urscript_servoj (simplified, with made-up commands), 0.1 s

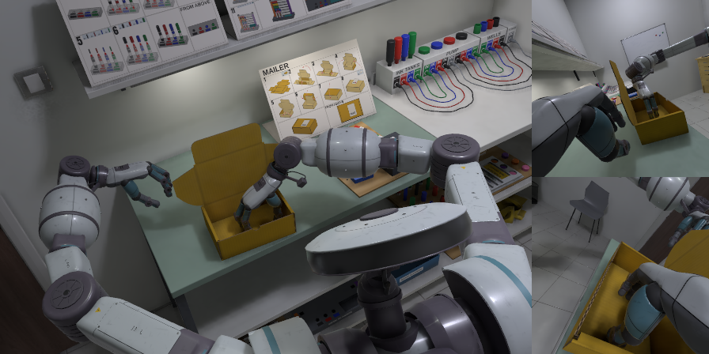R joints 123 28 -91 89 108 -56 -36, 761 78 823, 0 0 -100, -1 100 0, 72, tips 22 12 153, 30 103 155, 6 104 154. L joints 122 49 -80 53 147 -87 -69, 856 350 957, -14 -47 -87, -24 87 -43, 27, tips 21 -31 153, 30 -79 155, 6 -79 154. Torso joints 281. Base. Camera -269 260 1879, 75 -16 -64, -29 -95 -11
right: servoj([2.1490, 0.4912, -1.5878, 1.5503, 1.8932, -0.9769, -0.6366])
right: rq_move(102)
right: set_thumb([0.022, 0.012, 0.153])
right: set_index([0.030, 0.103, 0.155])
right: set_middle([0.006, 0.104, 0.154])
left: servoj([2.1292, 0.8583, -1.3969, 0.9295, 2.5717, -1.5110, -1.2086])
left: rq_move(197)
left: set_thumb([0.021, -0.031, 0.153])
left: set_index([0.030, -0.079, 0.155])
left: set_middle([0.006, -0.079, 0.154])
set_torso([0.281])
set_base([0.000, 0.000, 0.0000])

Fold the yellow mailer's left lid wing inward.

right: servoj([2.1447, 0.4879, -1.5964, 1.5483, 1.8845, -0.9747, -0.6350])
right: rq_move(99)
right: set_thumb([0.021, 0.012, 0.153])
right: set_index([0.030, 0.105, 0.155])
right: set_middle([0.006, 0.105, 0.155])
left: servoj([2.0906, 0.8438, -1.3244, 0.9974, 2.5124, -1.4676, -1.1465])
left: rq_move(216)
left: set_thumb([0.021, -0.036, 0.153])
left: set_index([0.030, -0.074, 0.155])
left: set_middle([0.006, -0.074, 0.154])
set_base([0.000, 0.000, 0.0001])
